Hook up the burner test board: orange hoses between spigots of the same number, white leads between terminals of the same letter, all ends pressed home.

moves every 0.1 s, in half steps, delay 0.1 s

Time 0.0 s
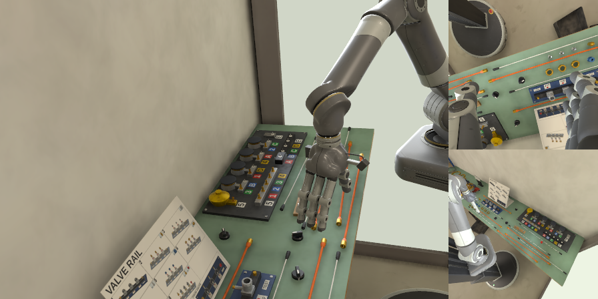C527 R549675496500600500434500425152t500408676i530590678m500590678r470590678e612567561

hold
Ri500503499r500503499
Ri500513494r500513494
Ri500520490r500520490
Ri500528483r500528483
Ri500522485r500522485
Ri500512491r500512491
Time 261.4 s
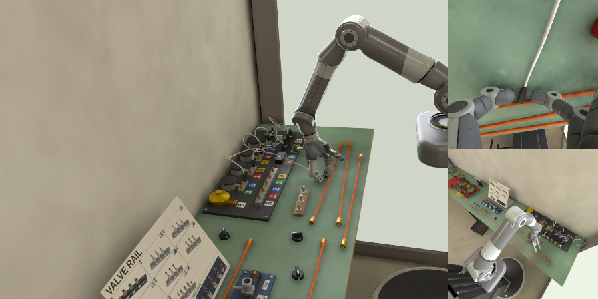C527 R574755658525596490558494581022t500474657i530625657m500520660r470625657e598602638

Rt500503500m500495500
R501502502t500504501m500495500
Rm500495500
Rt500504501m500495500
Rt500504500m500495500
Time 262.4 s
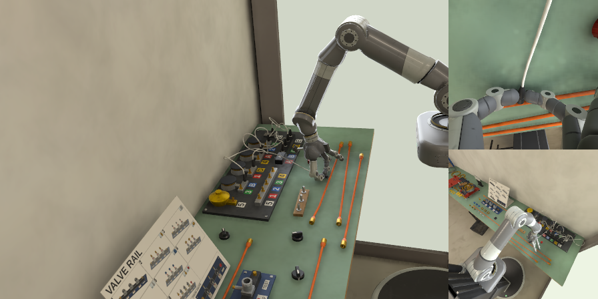C527 R574755658524596490558494581006t500481657i530624657m500511660r470624657e598602638

R501492502t500507496i500491507m500487492r500493506
R501478502i500492507m500487492r500492506e513484501
R500460500i500492506m500488494r500492506
R499446503501500502500t500505498i500492506m500492496r500492506
R496432508505500504500t500504498i500492505m500493497r500492505
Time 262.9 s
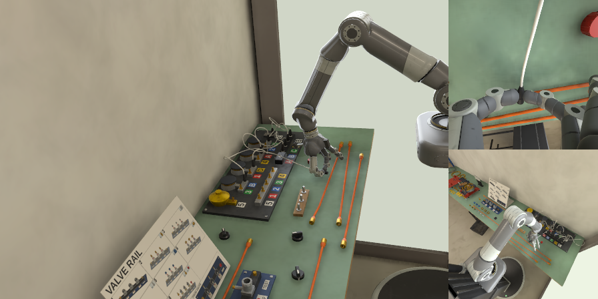C527 R575747658524597490558494581005t500481658i530612667m500510660r470612667e602596636

R493418514509500506500i500492505r500492505
R490404521510500508500t500505498i500493504r500493504
R485394525513500508500i500493504r500492504
R485390527514500510500t500506497m500491495
R485390532515500512500i500495502m500490494r500494503
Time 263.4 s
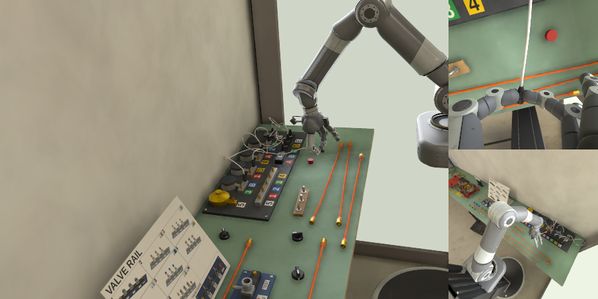C527 R571720664515599501559490580005t500481658i530601674m500510660r470600674e616578626

R485394542518500512500t500507496m500488493r500494503
R486400553519500514500t500508495i500497501m500487492
R485414571519502514500t500509495i500496502m500486491e548470492
R488426586519502514500e536480502
R488436596518500516500
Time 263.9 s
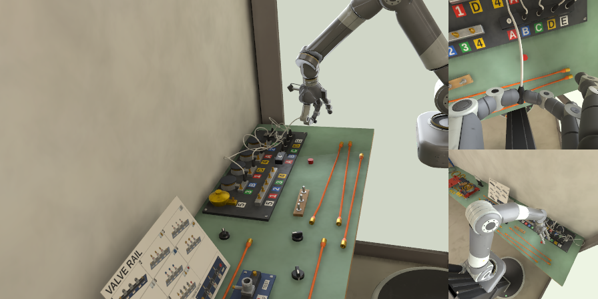C527 R567694682502598519561484577005t500481658i530596676m500510660r470595676e630568621

R486438597520500518500t500506496m500490494r500499500
R489438594522502519500t500505497i500499500m500491495
R490438596522502519500t500506496m500490494
R489438597521500520500t500507496m500488493
R487438598521500520500t500508496m500487493
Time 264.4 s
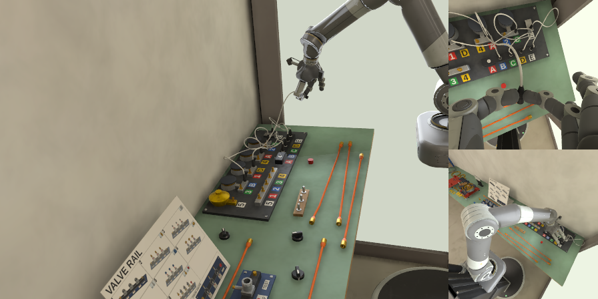C527 R563676709485592537565481574005t500481658i530594677m500510660r470594676e636566623

R489440597522500521500t500509495i500501500m500486491
R490440596520500523500
R489440597520500523500t500510495m500485491
R489448590520500523500
R484484555520500523500
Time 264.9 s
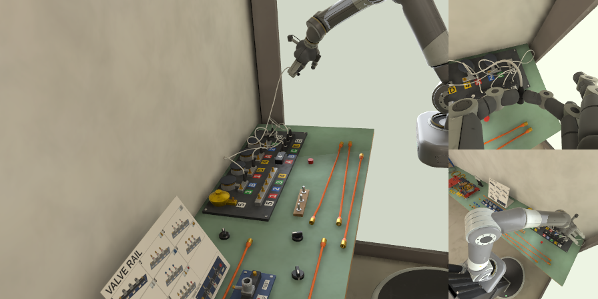C527 R560659736468579553569481570005t500481658i530595676m500510660r470594676e639566629

R481522515519500524500
R483548475517500522500
R488562450515498519500
R491568436514498517500
R490580429514498517500t500507496i500499500m500489494
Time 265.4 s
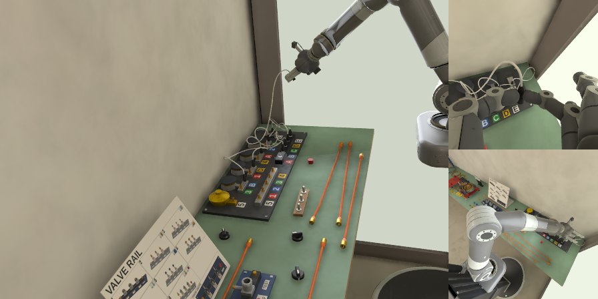C527 R555671731454562563572484568005t500481658i530595676m500510660r470594676e633567624

R489590423515498519500t500506497m500490495
R490592422516498520500t500507496m500489494
R490590422516498520500t500506497m500490495
R490590422516498520500t500507496m500489493
R488592421515498519500t500508496m500487493
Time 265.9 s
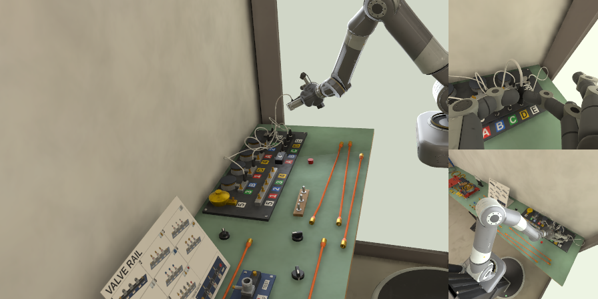C527 R553695709443543570573488567005t500481658i530594677m500509661r470594676e612579619

R488594421512496518500t500509495i500501500m500486492
R486594422512496518500t500510495m500485491e403606489
R479594430513496515500e407620481
R466594443512496514500e418624483
R451580478509498513500
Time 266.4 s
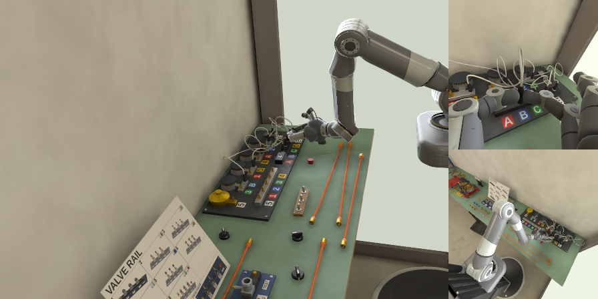C527 R547720690435525572572490568005t500481658i530595676m500509661r470594676e588607615

R442564511507498510500t500508495i500499500m500487492
R448550526503498505500t500506497m500491495
R461538524t500507496m500489494
R477532516498500501500t500508496m500488493
R491526508t500509495m500486492
